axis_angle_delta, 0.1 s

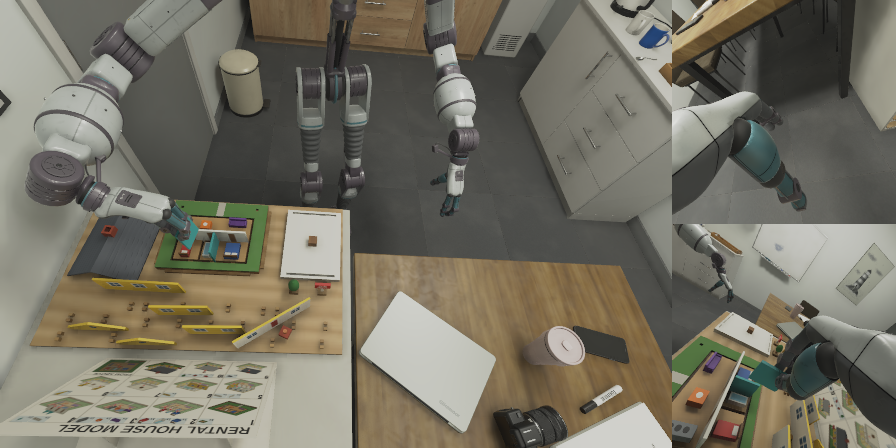R 515 -508 948, 11 27 -96, 33 90 29, 0, tips 22 47 153, 34 67 155, 10 67 154. L 304 390 621, -14 -9 -99, -99 -3 15, 119, tips 22 14 152, 30 -130 154, 6 -130 154. Base. Camera 964 -267 1661, -49 17 -85, 20 98 8

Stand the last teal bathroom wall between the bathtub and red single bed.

right position: -1.4 -1.5 -3.2; rotation: 0.10 0.04 0.99 7.3; thumb: 0.3 2.5 -1.0; index: -0.3 -1.3 -0.5; middle: -0.2 -1.2 -0.7
left position: 0.0 0.0 0.0
base: 0.0 0.0 0.0
